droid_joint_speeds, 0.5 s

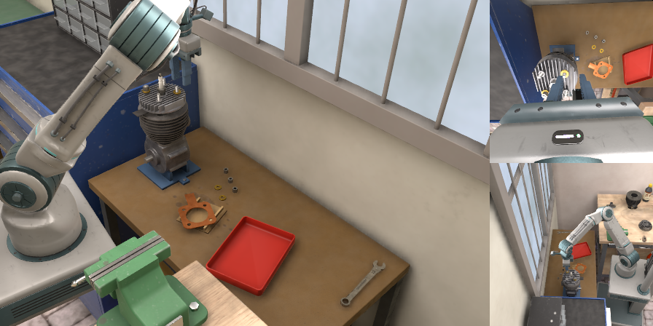R joints 37 40 86 102 -41 78 46, 487 165 310, 0 0 -100, 21 -98 0, 32. Torso joints 502. Base. Camera -39 -881 943, 45 65 -61, 83 -56 2

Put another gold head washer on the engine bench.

[-0.08, 0.00, -0.12, 0.09, -0.02, -0.15, 0.21, 0.71, 0.001, 0.000, 0.000, 0.000]
